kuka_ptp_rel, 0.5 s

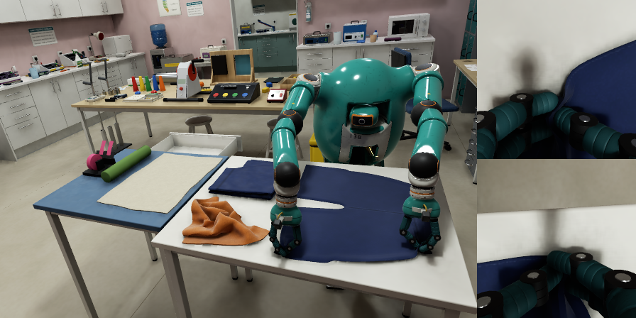R joints 94 40 -72 23 -94 72 -71, 705 -360 819, 16 -7 -98, -29 -96 2, 0, tips 0 -4 145, 12 1 146, -12 14 146. L joints 104 7 -76 13 -96 70 -78, 693 17 818, 22 -1 -98, -28 -96 -5, 0, tips 0 6 142, 12 -7 144, -12 -8 144. Torso joints 435. Base. Camera 1475 -354 1476, -90 -13 -41, -10 99 -10

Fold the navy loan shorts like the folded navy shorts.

R: PTP_REL {A1 0.02, A2 2.57, A3 -0.22, A4 5.04, A5 -0.32, A6 0.64, A7 2.69}
R: SET_thumb({thumb_x 0.0, thumb_y 10.4, thumb_z -9.3})
R: SET_index({index_x 0.0, index_y -9.6, index_z -6.1})
R: SET_middle({middle_x 0.0, middle_y -10.1, middle_z -5.7})
L: PTP_REL {A1 -0.04, A2 4.22, A3 -2.00, A4 8.63, A5 0.43, A6 0.71, A7 4.78}
SET_torso({t1 -0.8})
